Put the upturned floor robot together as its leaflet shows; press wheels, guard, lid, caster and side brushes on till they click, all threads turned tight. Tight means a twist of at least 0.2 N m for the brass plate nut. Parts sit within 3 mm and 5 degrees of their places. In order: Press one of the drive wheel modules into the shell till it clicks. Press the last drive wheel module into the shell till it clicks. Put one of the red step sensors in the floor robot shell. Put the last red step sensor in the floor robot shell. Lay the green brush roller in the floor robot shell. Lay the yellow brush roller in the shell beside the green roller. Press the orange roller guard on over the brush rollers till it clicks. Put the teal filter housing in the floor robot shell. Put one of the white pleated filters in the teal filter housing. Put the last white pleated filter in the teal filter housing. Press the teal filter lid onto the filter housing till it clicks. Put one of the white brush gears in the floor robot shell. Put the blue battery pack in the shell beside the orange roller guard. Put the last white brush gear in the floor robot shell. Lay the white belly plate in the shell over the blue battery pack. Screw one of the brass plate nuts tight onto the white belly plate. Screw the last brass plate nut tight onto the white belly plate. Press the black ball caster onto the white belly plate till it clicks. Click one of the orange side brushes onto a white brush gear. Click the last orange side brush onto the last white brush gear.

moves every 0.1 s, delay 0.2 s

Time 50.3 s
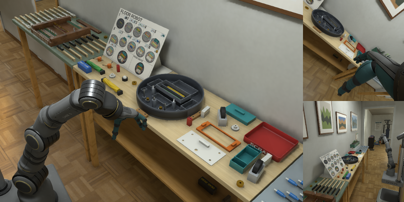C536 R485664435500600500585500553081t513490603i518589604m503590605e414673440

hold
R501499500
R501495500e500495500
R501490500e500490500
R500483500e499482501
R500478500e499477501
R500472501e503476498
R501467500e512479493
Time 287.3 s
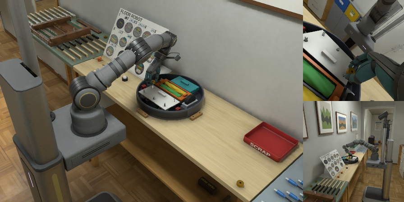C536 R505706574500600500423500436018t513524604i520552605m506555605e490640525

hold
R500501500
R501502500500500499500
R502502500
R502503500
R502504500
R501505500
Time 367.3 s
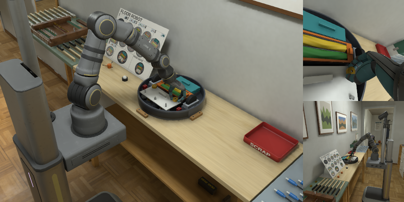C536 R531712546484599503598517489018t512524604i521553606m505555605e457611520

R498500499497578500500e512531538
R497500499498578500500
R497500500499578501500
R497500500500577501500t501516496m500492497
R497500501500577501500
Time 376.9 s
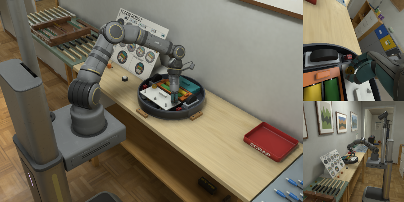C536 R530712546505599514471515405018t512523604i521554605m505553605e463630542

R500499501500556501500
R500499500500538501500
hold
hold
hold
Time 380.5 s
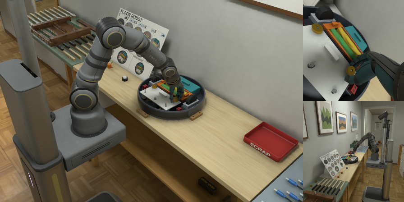C536 R530712546491599486561517577031t512518605i520562605m506560605e469611499

R500498500502423502500
R500499499502422502500
R500499499501422501500
R500500498500422501500i500501500
R499500498500423501500
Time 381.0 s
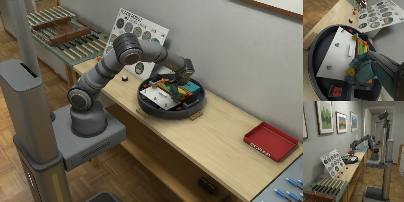C536 R530712546505599485467516593029t512519605i520560605m506560605e484622490

R499501498500423501500
R499501499500423501500
R500501499499422500500
R500501499499429500500
R500501499499441500500
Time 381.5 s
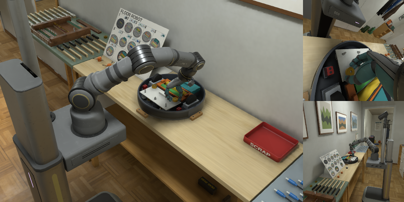C536 R530712546515599498403515517029t512519605i520560605m506560605e495634497

R500500499499459500500
R500500500499477500500
R500500500
hold
R500500500500499500500
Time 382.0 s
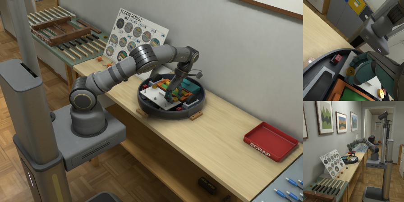C536 R530712546512599508417515447030t512519605i520561605m506560605e496637504

hold
hold
Rt500506500i500496500m499495500
R500500500500502500500
R500500500500506500500i500496500m500495500
R500500500500512500500t501500500i500496500m500495500
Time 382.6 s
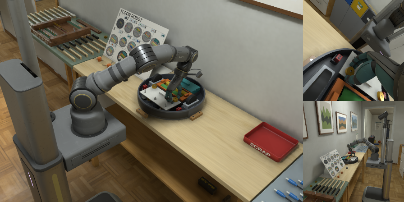C536 R530712546512599508419515444028t512519605i520560605m506559605e496637504

R500500500500524500500i500496500m500495500
R500500500500536500500i499495500m500500499
R500499500500552500500t501508498i499499500m500498499
R501499500500564500500t501515496i499497499m500496498
R501499501500572501500t502520494i499495498m500492497
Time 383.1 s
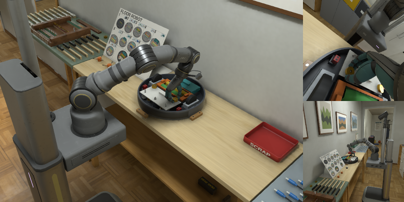C536 R530712546514599506409515462021t512520605i521554605m505553606e496637503

R500499501500576501500
R500499501501578501500i499494498
R500499501501578500500m499492497
R501499500501579500500
R501499500500579500500t504518495
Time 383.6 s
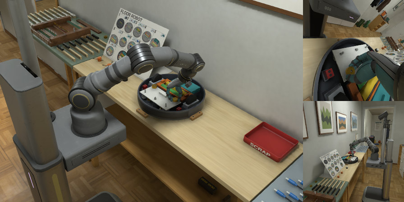C536 R531713546513599492415515550019t511523604i520554605m506554605e493631494

R501499500500579500500
R501499499500579500500
R500499499500578500500
R500499499500577500500
R500499499500569499500
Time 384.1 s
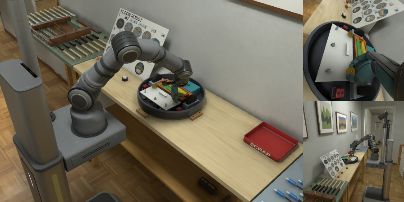C536 R531713546499599484502516599018t511523604i520554605m505554605e480618492

R500499499500561499500
R500499499501554499500
R499499499501550499500
R500499499500549499500
R499499500499549499500
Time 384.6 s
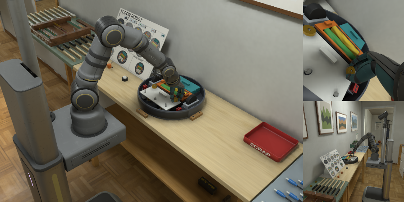C536 R531713546487599491580516558018t511524604i520555605m505555605e466610505

R500499500499554500500
R500499499499563499500t503515496i499492498m500490497
R500499499499571499500
R499499499498576499500
R499499499498577499500
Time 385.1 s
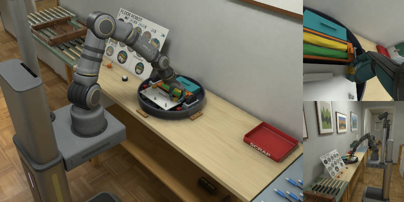C536 R530712546484599502598517493018t512525604i520555605m505555605e457612521

R499499500498578500500e509533539
R499499500499578500500
R498499500499578500500t502517495m500492497
R498499500499578501500
R498499500499578501500
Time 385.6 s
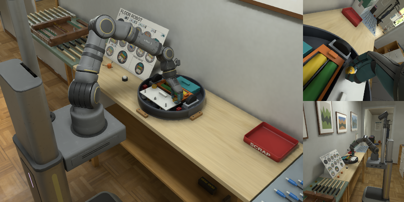C536 R531712546493599514544515411018t513523605i520555605m505553606e456623538

R499499501500578501500
R499499501500578501500
R499499501500570501500
R499499500500557501500
R499499500500539501500
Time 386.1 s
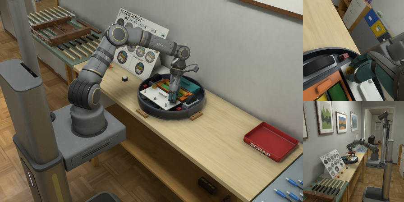C536 R530712546509599512445515418018t512523605i521555605m505554606e468635543

R500499499500522501500
R500499499
hold
hold
hold
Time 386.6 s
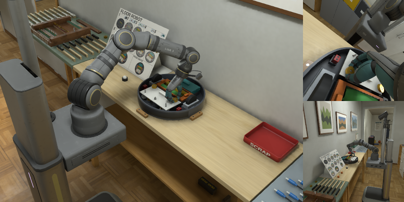C536 R530712546513599506410515458018t512523605i520554605m505553606e474638542

Rt501512497i499495499m500494498
R500499499500498500500t500504499i500499499m500498499
R500499499500494500500t500499500i500501500m500501500
R500499499500488500500t500499500i500502500m500502500
R500498499500476500500t500499500i500502500m500502500
R501498499500464500500t500498500i500503500m500503500
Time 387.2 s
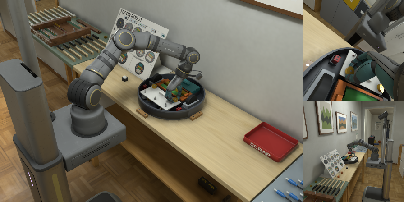C536 R530712546513599506411514456021t512522605i521555605m505554606e474638542

R501498499500450500500t500495499i500505500m500506499
R501498499500439500500t501496499i500503500
R501498499500431500500m500503500
R501499499500428500500t501500500
R502499500500426500500t500501500i499501500
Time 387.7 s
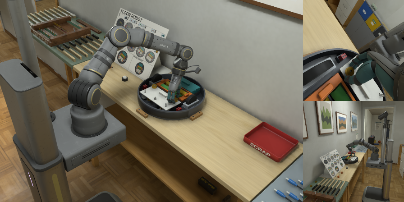C536 R531712546508599513449515415031t512517604i521560605m505561605e469635543

R502499500500426500500
R502499501500426500500
R501500501500426499500
R500500502500426499500
R500500502500426499500
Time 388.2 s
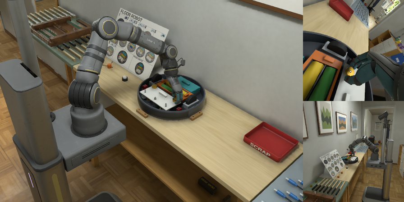C536 R531712546493599514543516411031t513518604i520561605m505561606e457624539

R500500502500426500500
R499500501500427500500
R499500501501433500500
R500499500501440499500
R501499500501446499500
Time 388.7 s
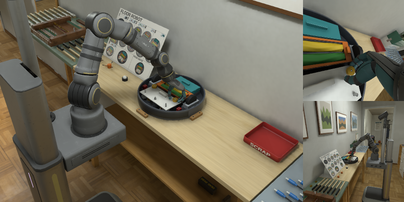C536 R530712546484599501598516488030t513518604i520561605m505561605e455613524

R501499500501449499500
R501499500501450499500
R501499501501452499500m500501500
R501499502501456500500
R501499502502463500500m500501500
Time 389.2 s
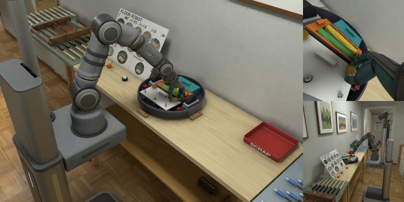C536 R530712546487599490581516557030t513518604i520561605m505560605e464610507

R501499501502475500500
R500499500501486500500i501498500
R500500500
hold
hold
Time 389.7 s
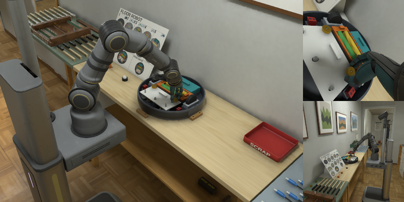C536 R530712546492599487552515584030t513518604i520561605m505561605e471612497

Ri500501500
hold
Rt500503500i499497500m500497500
Rt500504500i499496500m500495500
R501500500500501500500t500504500i500496500
Rt500504500i500496500m500495500
R501500500500503500500t500504500i500496500m501500500
R500500499500506500500i500496500m500501500
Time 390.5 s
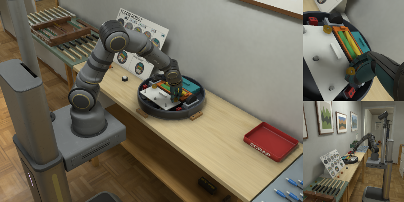C536 R530712546492599487552515584024t513521604i520557605m505558605e471612497

R500500499500512500500t500499500
R500500499500525500500t501510498i499496499m499493498
R501501500500537500500t502518494i498491497m499488496
R501500499500546500500t502520493i498490497
R501500499500549500500t502522491i498488496m500487495
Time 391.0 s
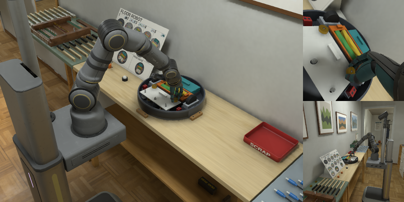C536 R530712546491599488561515578020t513523604i520555606m505558605e469612499

R501500499500550500500t502524490i498487495m500486494
R501500499500551500500t502525489m500485494
R501500498500552498500
R501500498499553496500
R500500498498554494500
